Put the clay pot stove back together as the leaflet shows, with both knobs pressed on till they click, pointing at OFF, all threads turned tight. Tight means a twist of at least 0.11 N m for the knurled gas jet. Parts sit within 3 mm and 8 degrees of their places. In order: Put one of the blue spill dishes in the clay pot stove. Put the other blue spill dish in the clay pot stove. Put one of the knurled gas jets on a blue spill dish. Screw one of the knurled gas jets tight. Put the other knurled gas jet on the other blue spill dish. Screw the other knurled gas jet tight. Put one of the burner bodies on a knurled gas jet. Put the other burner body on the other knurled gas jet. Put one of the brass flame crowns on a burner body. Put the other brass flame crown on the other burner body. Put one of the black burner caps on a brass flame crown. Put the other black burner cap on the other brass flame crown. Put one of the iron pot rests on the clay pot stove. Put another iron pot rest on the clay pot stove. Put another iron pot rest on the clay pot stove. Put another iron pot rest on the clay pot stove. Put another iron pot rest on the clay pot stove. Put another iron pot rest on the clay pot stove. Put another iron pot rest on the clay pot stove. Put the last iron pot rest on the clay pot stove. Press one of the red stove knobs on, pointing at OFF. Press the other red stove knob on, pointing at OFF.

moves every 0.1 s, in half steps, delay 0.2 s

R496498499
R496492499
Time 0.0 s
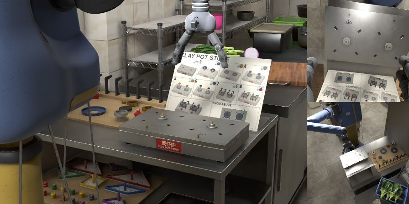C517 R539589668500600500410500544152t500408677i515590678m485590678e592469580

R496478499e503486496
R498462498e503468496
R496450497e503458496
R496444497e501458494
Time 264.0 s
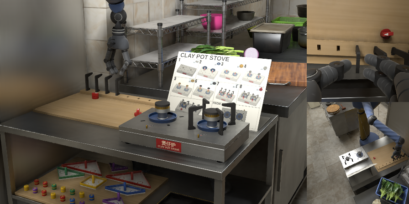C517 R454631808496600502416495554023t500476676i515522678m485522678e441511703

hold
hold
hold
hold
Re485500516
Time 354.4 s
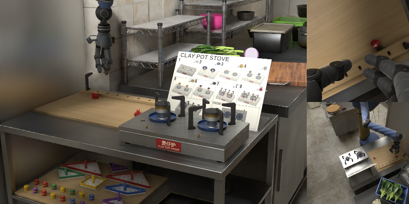C517 R435625801496600501447497585022t500477677i515522678m485522678e447519694

R434500595506456499500e401448604
R444502584504466499500e394474593
R450506573504474499500
R458512558502480498500
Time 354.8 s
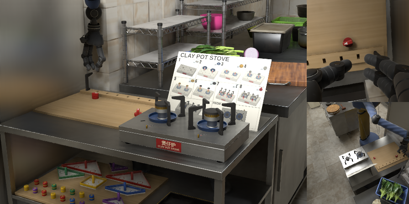C517 R421626822495600502423495563022t500477677i515522678m485522678e427508715

R467514543502486498500
R478516527502492498500
R488516510
hold
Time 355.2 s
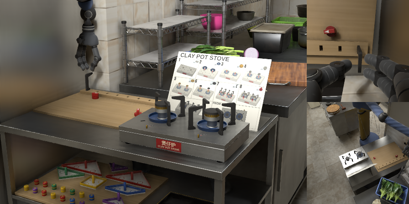C517 R415630833495600502416495554022t500477677i515522678m485522678e411511726

R497500495
hold
hold
hold
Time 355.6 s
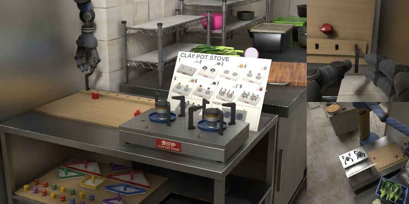C517 R414631834496600503416495554022t500477677i515522678m485522678e410512726

hold
R497498493
hold
hold
hold
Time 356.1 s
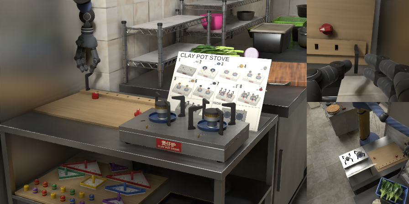C517 R414631834496600503416495554022t500477677i515522678m485522678e410513726

R499512494500498500500t500505500i500494500m500495500
R499526494
R499528494500498500500t500505500i500494500m500495500
R499516496t500505500i500494500m500495500
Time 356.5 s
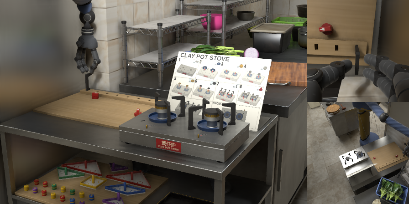C517 R414635833496600502415495553016t500480677i515518679m485519678e409515726

R499506494t500505500i500494500m500495500
R497500493t500505500i500494500m500495500
Rt500502500i500498499m500494500
Ri500498499m500499500
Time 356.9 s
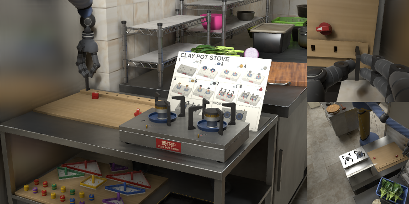C517 R414637833495600503415495552006t500485677i515512679m485514678e408516726

Rt500507497i500494497m500496498
Rt500512495i500490496m500492496
R497494495t500515493i500487495m500489495
R499482496
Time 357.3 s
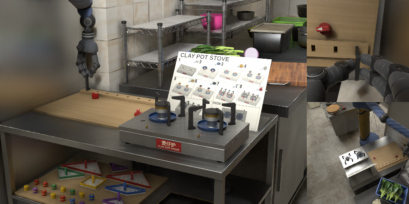C517 R414637833496600503415495552004t500486677i515512678m485512678e408516727

R499468492
R506458477500502500500
R515456458e551474474
R531462434500506500500e576456457
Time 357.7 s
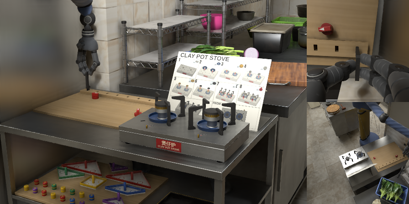C517 R415633832496600503415495553003t500486676i515511678m485512678e414513724

R538472413500508500500e588448443
R544480398500510502500e596466428
R548484388498512502500e592482415
R553486383498514502500e591496409
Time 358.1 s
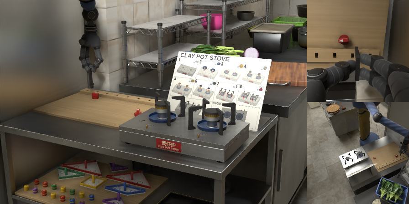C517 R423627815496600504418495557003t500486676i515511678m485512678e436502709

R555482383498516502500e584492402
R553488381498516502500e576494403
R553484385500518502500
R553488385500518502500
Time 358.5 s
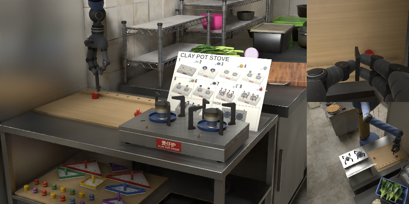C517 R435625790497600504425495566003t500486676i515511678m485512678e456499686

R553488383498518502500
R553486385498520500500
R551486384500520500500
R553486385500520502500
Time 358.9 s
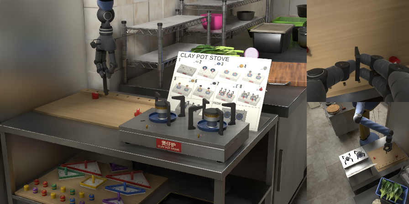C517 R447623765497600505436495576003t500486676i515511678m485512678e470498662

R553484385500520502500
R553486385498520500500
R551488384498518500500
R553486385500518502500
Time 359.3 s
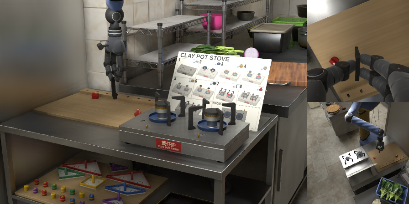C517 R460620737498600506449494586003t500486676i515511678m485512678e479498635

R553486385500518502500
R553486385500518500500e508500386
R550486386500516500500e501500389
R550486386500514502500e497498390
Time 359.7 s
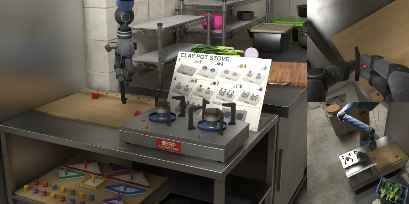C517 R471618716498600506460493591003t500486676i515511678m485512678e482497609

R550486390500514502500e492500396
R544492398498512500500
R541496409500508500500
R532502426500506500500
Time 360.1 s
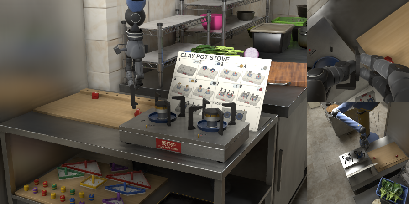C517 R483617690498600507470493595003t500486676i515511678m485512678e481496584

R525508441498506500500
R514512462
R505516481
R501512494
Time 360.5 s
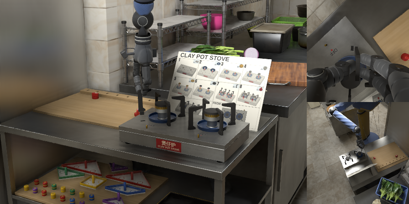C517 R488619679498600506473494596003t500486676i515511678m485512678e479495573

hold
hold
hold
R496496497
hold
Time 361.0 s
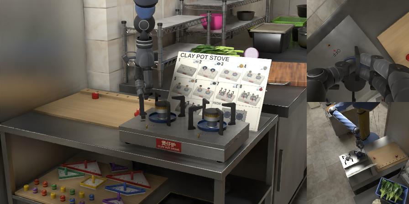C517 R488621679499600506473494596003t500486676i515511678m485512678e479495573

R496496501
R495496503
hold
hold
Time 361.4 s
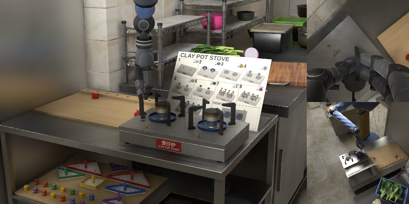C517 R488621679499600506473494596003t500486676i515511678m485512678e479495574

hold
R499496496502502500500
R497498493502506500500e495508491
R495500491
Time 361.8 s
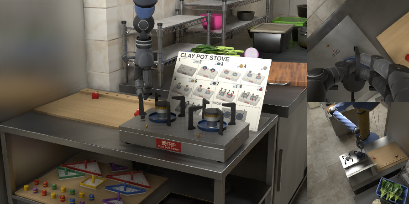C517 R488621679499600507474493596003t500486676i515511678m485512678e479495573

R497504495
R498506498
R498508500
R496508497
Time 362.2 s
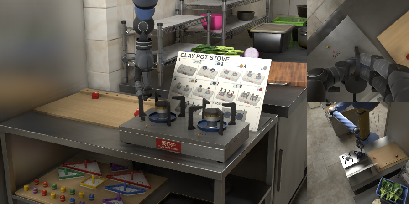C517 R488623679499600507476493597003t500486676i515511678m485512678e479496573

R496506497
R498506498
R498506498
R496506497
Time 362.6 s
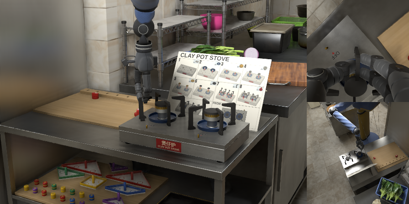C517 R488625679499600507476493597003t500486676i515511678m485512678e479496574

R496506497
R498504498
R498496498
hold
